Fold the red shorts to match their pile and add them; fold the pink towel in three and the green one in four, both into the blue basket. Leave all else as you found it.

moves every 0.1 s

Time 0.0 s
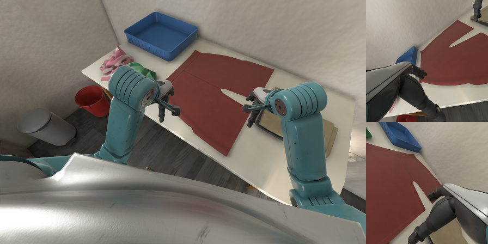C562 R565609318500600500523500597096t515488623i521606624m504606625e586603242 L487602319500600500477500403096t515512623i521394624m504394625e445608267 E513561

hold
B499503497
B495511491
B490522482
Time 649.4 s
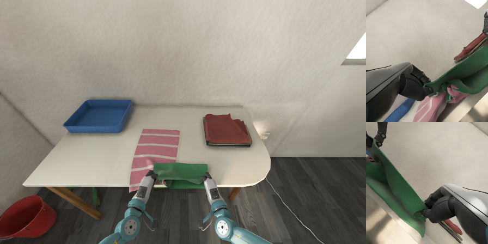C542 R529671327488570571489428569000t515546622i522556626m504555625e584615239 L468662326513570571487572432000t517455623i522443626m504448624e421615222 E500542

Rt500488503i498502499m500504501 Lt498511502m500493502
Rt501490503 Lt498510502i499499499m500494502
Rt500496501m500501500 Lt499504501i500499500m500498501
Rt500501500 Lt500499500m500501500
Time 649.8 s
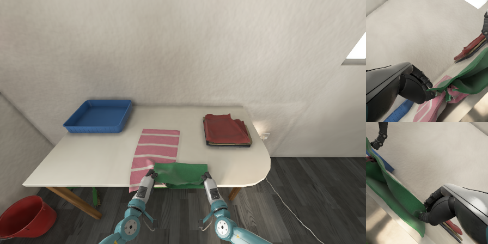C542 R529671327488570571489428569010t515534625i521558625m504559625e584615239 L468662326513570571487572432010t515466625i521442625m504441626e421615222 E500542

R500500499t500499500i501503501m500503500 Lt500501499i500497500m500498499
Rt500498499 L500499499
R500499498t500495499i500505500m500505500 Lt500504500i500496500m500496500
R500498498t500495500i500504500m500504500 L500499498t500505500i500495500m500495500
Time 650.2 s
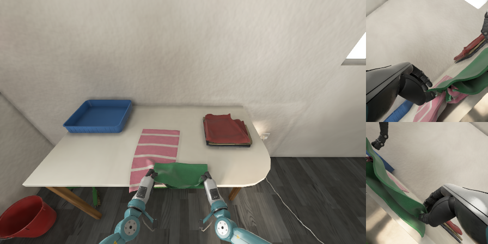C542 R529671327488569571489428569015t515532624i521561626m504562625e584615238 L468662326513570571487572432014t515467624i521439625m504439625e421615222 E500542

R500498498i500504500 L499499498t500505500i500495500m500495500
R500499498t500495500i500505500m500505500 L499498497t500506500i500494500m500494500
R500498497t500495500i500505500 L499498497i500496500m500496500
R500498497t500493500i500506500m500507500 L500498497t501506500i500494500m500494500
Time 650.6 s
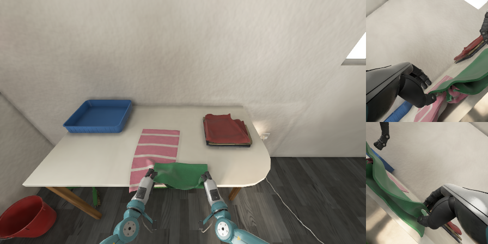C542 R529670326488570571489428569026t515526624i521567625m504567625e585614237 L468661324513570571487572432027t515474624i521432625m504432625e420615220 E500542

R501498497t500497500i500503500m500503500 L500498497i500496500m500496500
R501498496t500494500i500506500m500506500 L499497497t500507500i500494500m500494500
R500497494 L499497495
R500497492m500504500 L499497493i500497500
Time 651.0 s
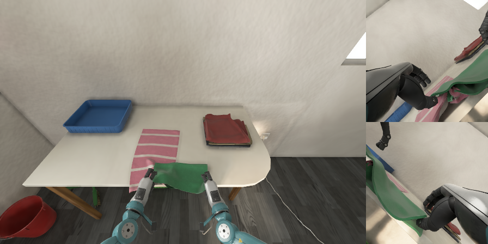C542 R529669324488570571489428569039t515520624i521574626m504574625e586614236 L468660323513570571487572432040t515480624i521426625m504426625e420614219 E500542

R501497490 L498497489
R502496487 L498495487
R502495484 L497495484
R502494483 L497494484
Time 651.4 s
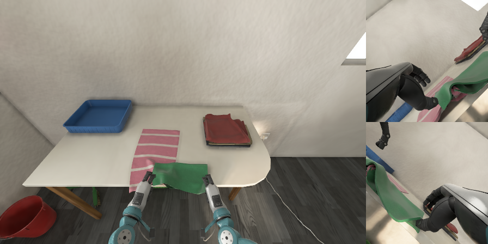C542 R530667318488570571489428569042t515519624i521575626m504575625e589614232 L467658317513570571487572432042t515482624i521425625m504425625e418613214 E500542

R502493484499500500500t500498500i500502500m500502500 L497494484499500500500t500502500i500498500m500498500
R503492485498500499500 L497493485497500500500
R503490484496500499500t500496500i500503500m500503500 L497491485496500501500t500503500i500497500m500497500e505494476
R503488484495500499500 L497490485496500501500e509493474
